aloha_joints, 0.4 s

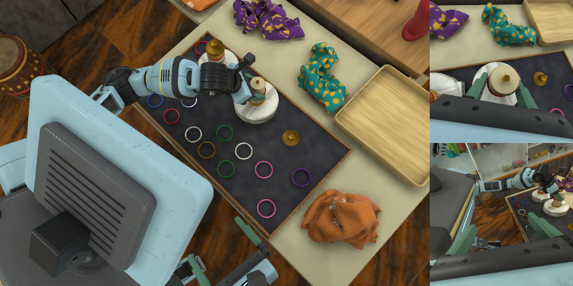R joints 77 33 0 139 -64 89 3, 304 -128 356, -3 92 -40, 100 2 -3, 110. L joints 88 33 -51 97 -136 80 32, 659 174 127, 60 -16 -78, -27 -96 0, 57. Torso joints 385. Base. Camera 353 -151 1004, 11 29 -95, 80 -59 -9
[1.537, 0.576, -0.885, 1.696, -2.367, 1.399, 0.562, 0.52, 1.341, 0.584, 0.001, 2.430, -1.114, 1.548, 0.061, 1.00, 0.385, 0.000, 0.000, 0.000]

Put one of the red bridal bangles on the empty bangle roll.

[1.478, 0.578, -0.905, 1.679, -2.410, 1.331, 0.562, 0.43, 1.341, 0.584, 0.001, 2.430, -1.114, 1.548, 0.061, 1.00, 0.385, 0.000, 0.000, 0.000]
